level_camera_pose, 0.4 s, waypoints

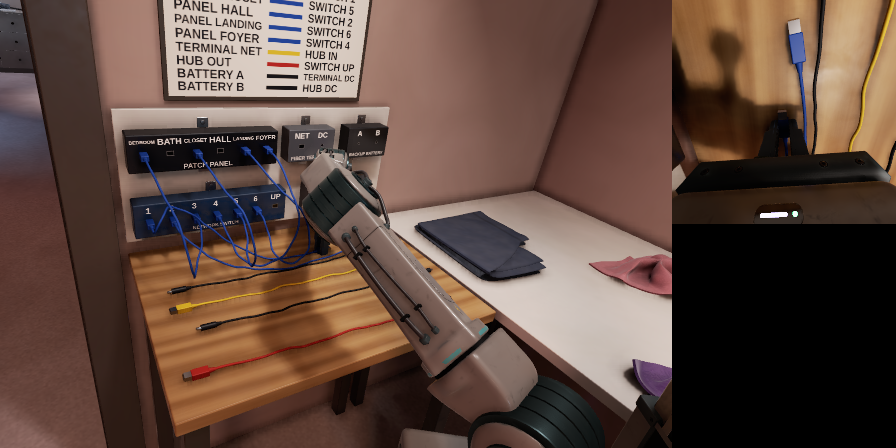R 25 543 937, 0 100 0, 57 0 -82, 14. Base. Camera 555, 5 45 89, 99 -11 0
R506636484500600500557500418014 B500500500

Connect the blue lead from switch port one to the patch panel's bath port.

R514630481500600500568500427000
